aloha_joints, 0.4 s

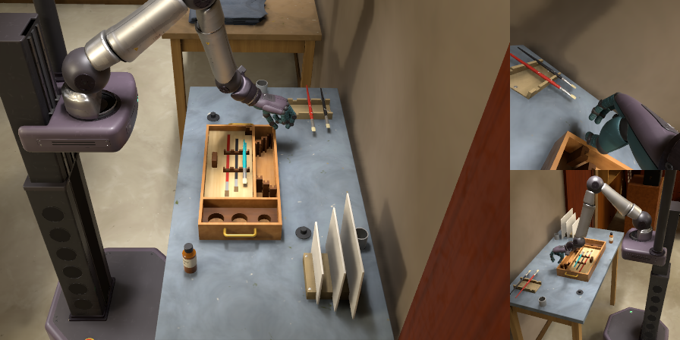R joints -8 55 19 110 36 -44 -28, 574 169 93, 26 0 -97, 97 -1 26, 22, tips 15 29 124, 23 65 125, 6 66 125, -10 40 65, -21 40 59. Torso joints 821. Base. Camera 446 -1165 1108, 3 74 -67, 100 -2 2
[-0.131, 0.956, 0.332, 1.923, 0.633, -0.774, -0.491, 0.23, 0.015, 0.029, 0.124, 0.023, 0.065, 0.125, 0.006, 0.066, 0.125, -0.010, 0.040, 0.065, -0.021, 0.040, 0.059, 0.821, 0.000, 0.000, 0.000]

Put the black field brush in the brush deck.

[-0.338, 1.124, 0.289, 1.420, 1.082, -0.601, -0.906, 0.22, 0.015, 0.029, 0.124, 0.023, 0.065, 0.125, 0.006, 0.066, 0.125, -0.010, 0.040, 0.066, -0.021, 0.039, 0.059, 0.821, 0.000, 0.000, 0.000]
